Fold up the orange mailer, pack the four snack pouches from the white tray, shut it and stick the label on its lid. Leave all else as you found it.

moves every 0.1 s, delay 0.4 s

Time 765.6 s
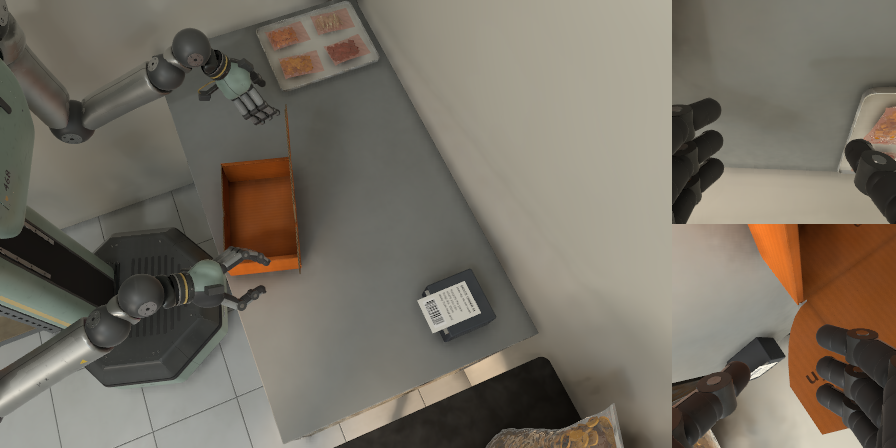C568 R457753327579551533500446584045t500468645i523530647m500530647r477529646e337741261 L455760442550587507478504597083t500552645i523450647m500451647r477450647e347752418

R496495489517502508500t500500501m500501500 L518507547497494507500
R496495489517502509500t500499500i500501500m500501500 L518507548497495507500
R495496489517502509500 L518507547497495507500
R496497491513502507500 L514505537498496506500
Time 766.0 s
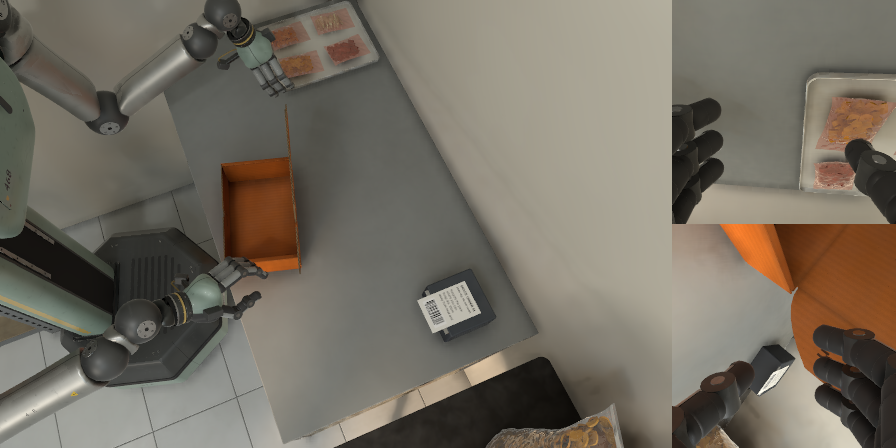C568 R456751322575549544509426567039t500471645i523528647m500527646r477528646e339733248 L463763462537593505471506595083t500552645i523450647m500451647r477450647e367749422

R498498496506501504500 L506502518
R499498499
hold
hold
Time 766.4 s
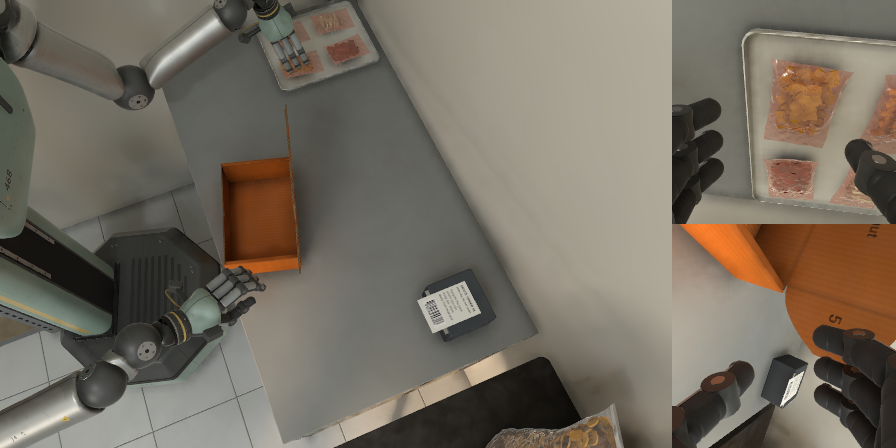C568 R454749317570547554522415547040t500470645i523528647m500528646r477528646e339727241 L471767482526596503463508593083t500552645i523450647m500451647r477450647e382741433

hold
hold
R500499499
R499499499
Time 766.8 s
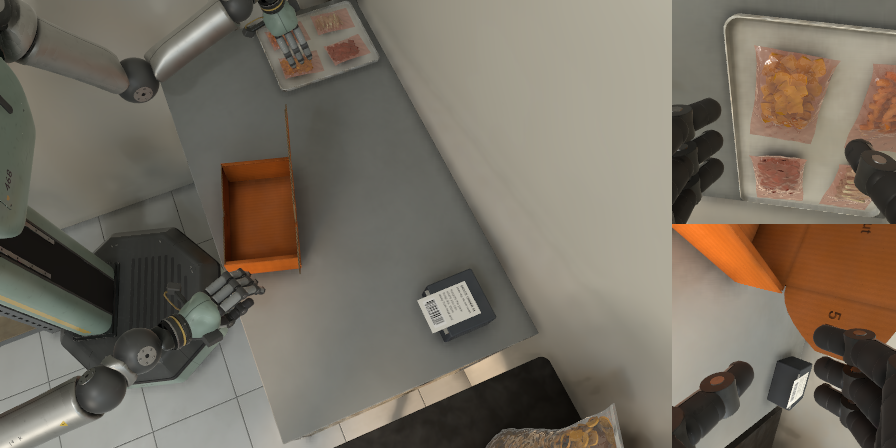C568 R454749317569547555524414545040t500470645i523528646m500528646r477528646e339725239 L471767484525597503462507592083t500552645i523450647m500451647r477450647e385739436

hold
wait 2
R497498496507500504500 L499520502500504500500t500498500
R496497491514501509500 L499538503500509500500t500494500i500502500m500501500r500502500
R495498489516501511500 L499536502500507500500t500498500i500501500r500501500
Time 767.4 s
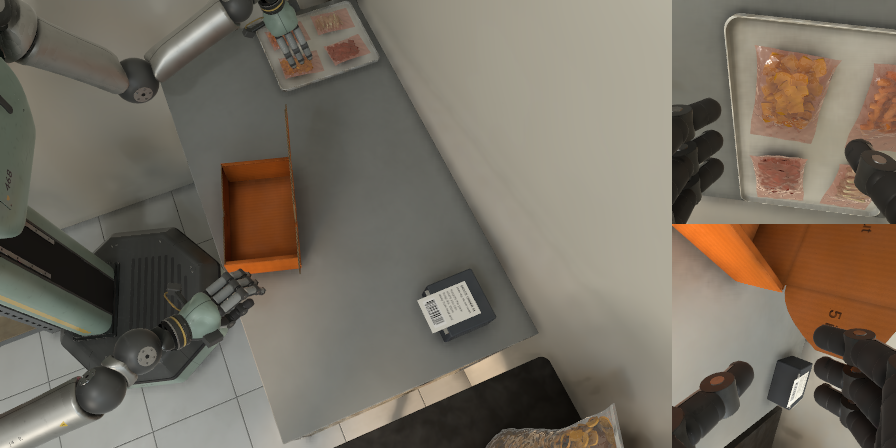C568 R454749317569547555524414545040t500470645i523528646m500528646r477528646e339725239 L471767484525597503462507592083t500552645i523450647m500451647r477450647e385739436

R494498490515501511500 L499522501t500498500m500500499
R494498492514501511500 L499517500t500496500i500502500m500502500r500502500
R494498493514502512500 L499515500t500501500i500501500m500501500r500501500
R493499493513502513500 L499509500t500498500i500504500m500504500r500505500
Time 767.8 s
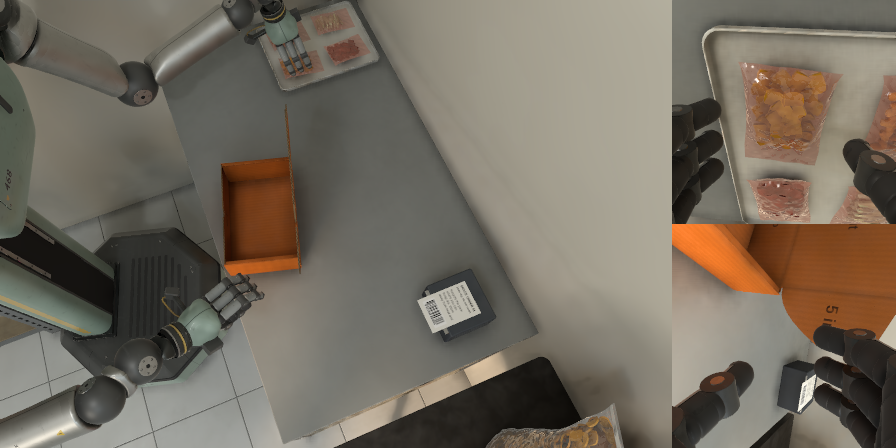C568 R453748314566546560532411533041t500470645i523528646m500528646r477528646e339723237 L471778485525597501469507595081t500549645i523451647m500451647r477451647e385739434

R493499494512501513500t500501500i500499500m500499500r500499500 Lt500495500i500507500m500507500r500507500
R493500495512501514500t500505500i500495500m500496500r500495500 Lt500492500i500510500m500510500r500510500
R493500496511501514500 Lt500490500i500512500m500511500r500511500
R493500496511502515500m500496500 Li500512500m500512500r500512500
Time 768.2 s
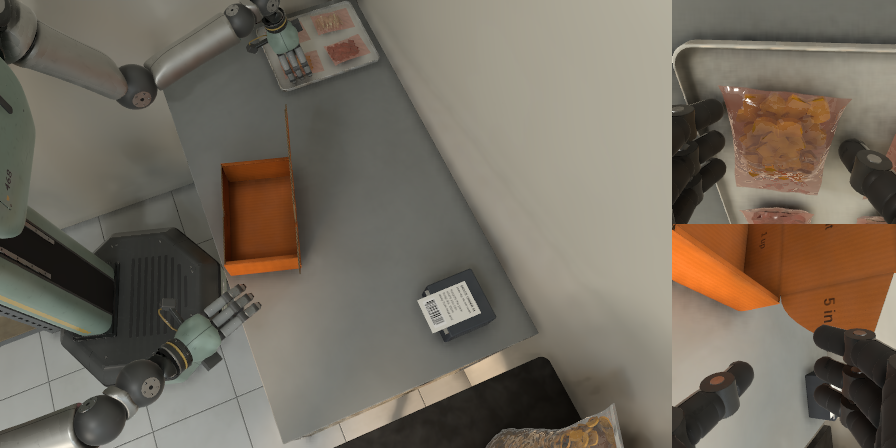C568 R451748311559544568548414514041t500470645i523528646m500528646r477528646e338721235 L471785485525597501470507595078t500547645i523452647m500452647r477452647e384740433

R493500497510502515500i500499500m500499500r500499500 Lt500492500i500512500m500512500r500512500
R492501498509501516500i500499500r500499500 Lt500490500i500512500m500512500r500512500
R491502499509500517500t500501500 Lt500488500i500512500m500512500r500512500
R491503500508500517500t500504499i500498500m500498500r500498500 Lt500488500i500513500m500513500r500512500
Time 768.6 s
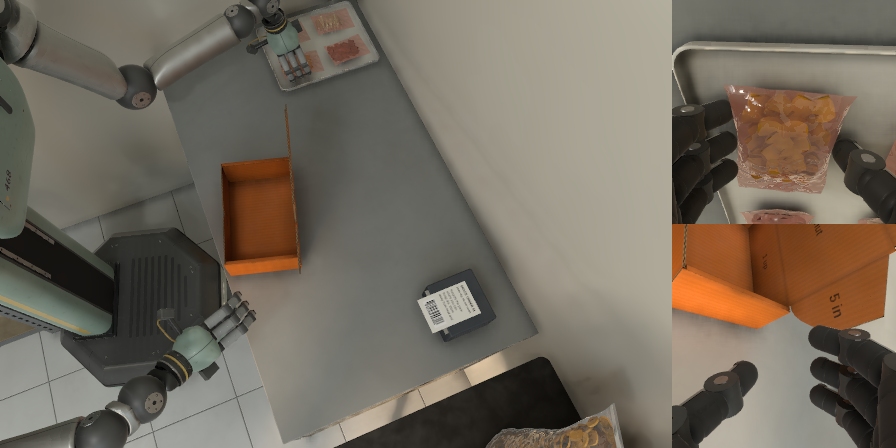C568 R448748309551543574566425499034t500473645i523524646m500525646r477524646e339719233 L471785485525597501470507595062t500541645i523460647m500462647r477462647e384740433

R491503501507501517500t500501500i500501500m500501500r500501500 Lt500487500i500513500m500508500r500506500
R490502502507501518500t500503499i500499500m500499500r500499500 Lt500487499i500513499m500507499r500506499
R490503501507500518500t500499500i500501500r500501500 Lt500496499i500503499m500503499r500503499
R491503501507500517500 Lt500493498i500504499m500506499r500506499
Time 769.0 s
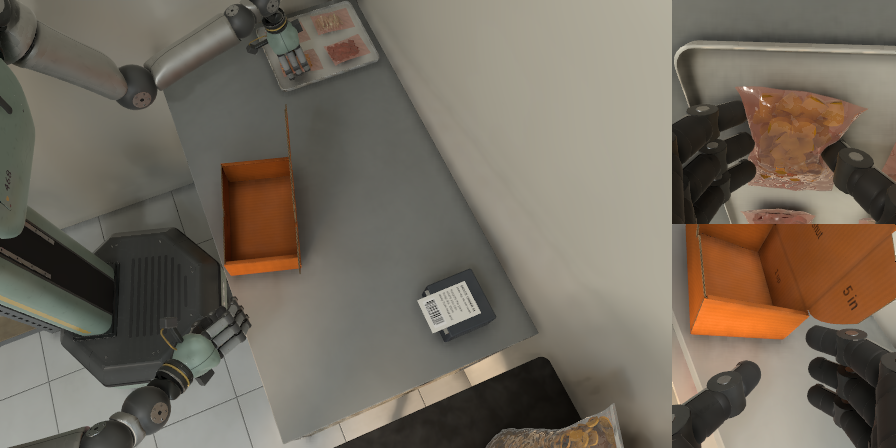C568 R444749307541544580582444489032t500475645i523523646m500524646r477523646e342717231 L471785485525597500470507595042t500533646i523469647m500474647r477475647e384740433

R491503502507500517500 Lt500492497i500504499m500507498r500507499
R491503502507500518500
R491503501506500517500
R494501501504500510500i500499500 Lm500504499
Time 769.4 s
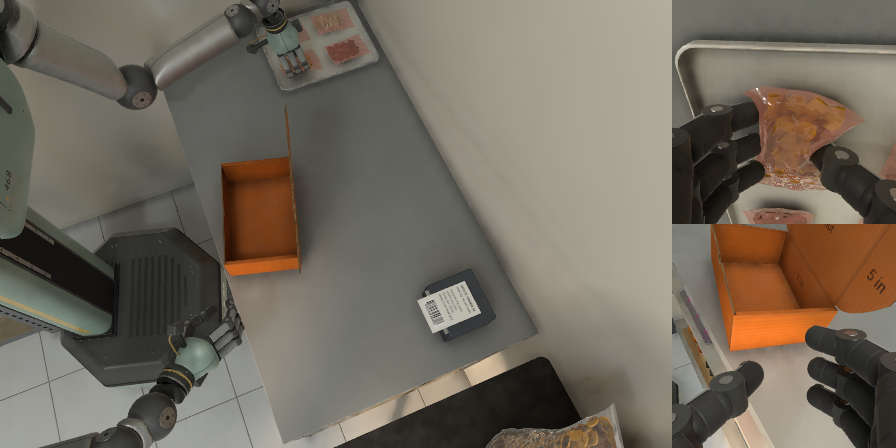C568 R440751307530546584594470483029t500477644i523523646m500524646r477523646e346716229 L471785485525597500470507595028t500525646i523476647m500479647r477480647e384740433

Li500504499m500504499
L498497502
L498492502
L498485501t500497500i500502500m500503500
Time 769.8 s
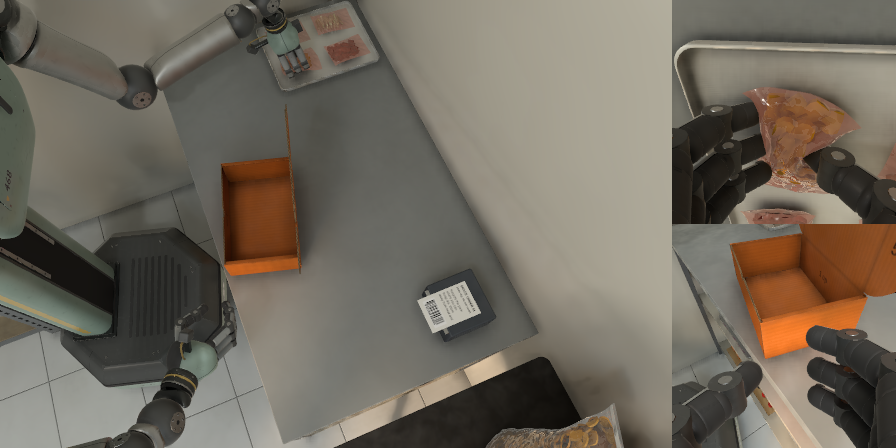C568 R437753308519544588598496481030t500476644i523524646m500523646r477523646e350715229 L472785485525597501470507595020t500520644i523477646m500483646r477486646e384740433

L498478500t500499500i500501500m500502500r500501500
L497469500
L496465500
L496477500
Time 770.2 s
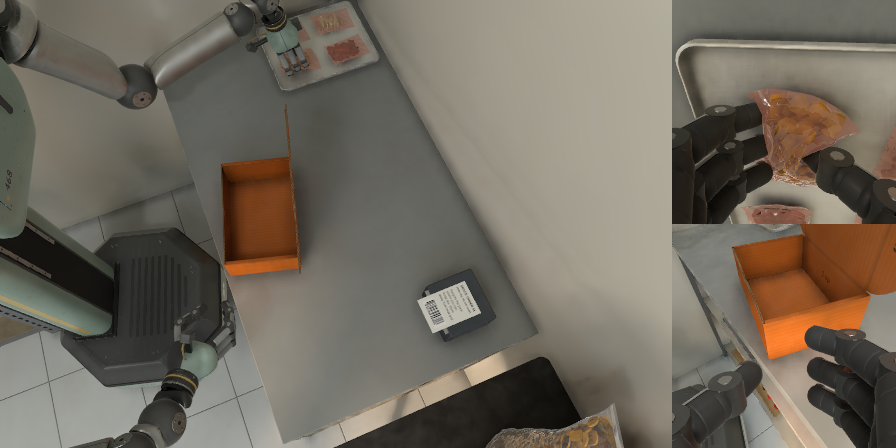C568 R437753308518543588598497481030t500476644i523523646m500523646r477523646e350715229 L471783485525597501470507595018t500520644i523480646m500484646r477486646e384740433

L498492500
hold
hold
hold
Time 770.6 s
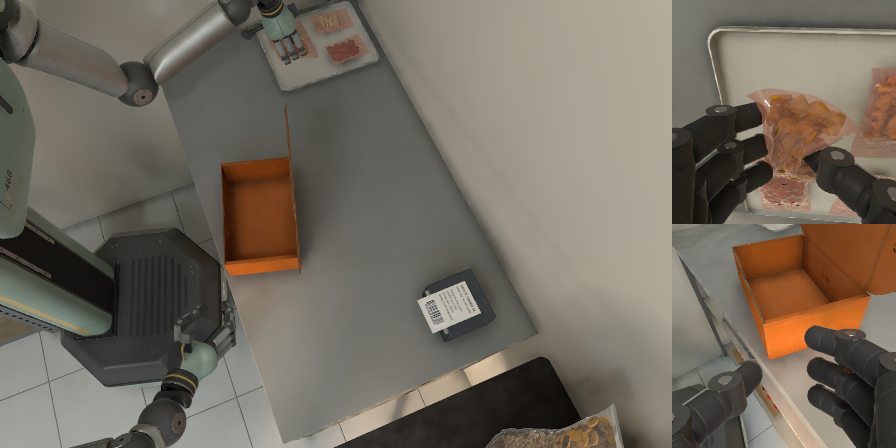C568 R437753308518543588598497481030t500476644i523523646m500523646r477523646e350715229 L470770485525597501470507595019t500520644i523480646m500484647r477486646e385739434

hold
L499499501
R498499500 L498498501
hold
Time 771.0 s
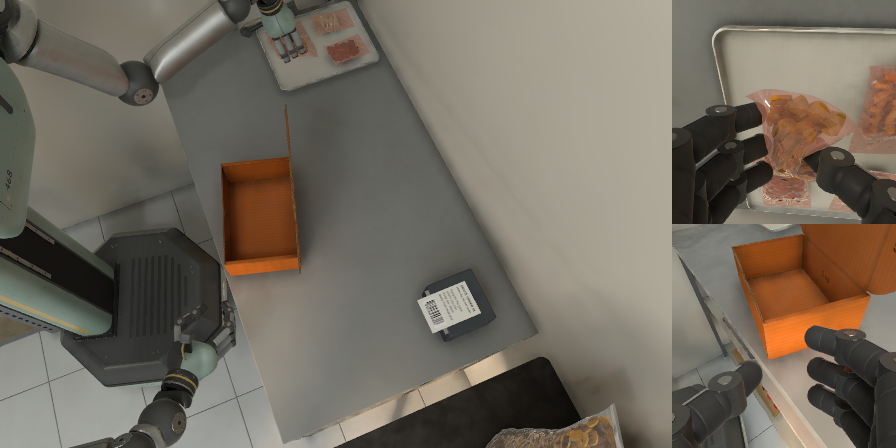C568 R437753308518543588598497481030t500476644i523523646m500523646r477523646e350715229 L470770485525597501470507595019t500520644i523480646m500484647r477486646e385739435

hold
hold
hold
hold
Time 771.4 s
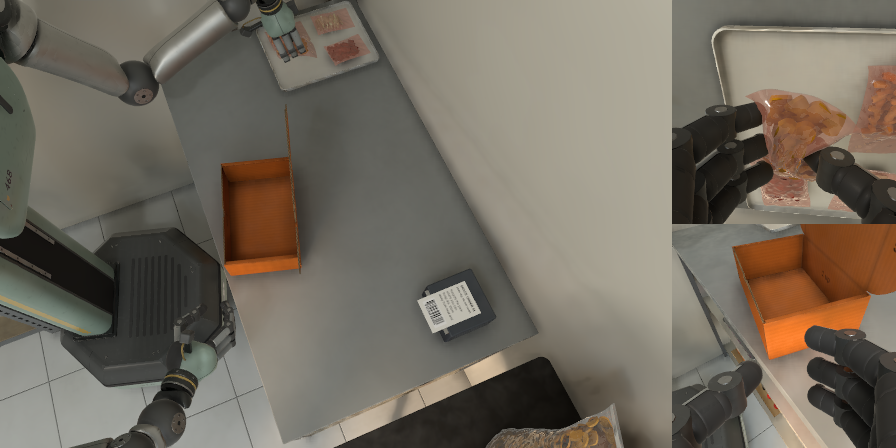C568 R436753308518544588598497481030t500476644i523523646m500523646r477523646e350715229 L470769485525597501470507595019t500520644i523480646m500484647r477486646e385739435

hold
hold
hold
hold
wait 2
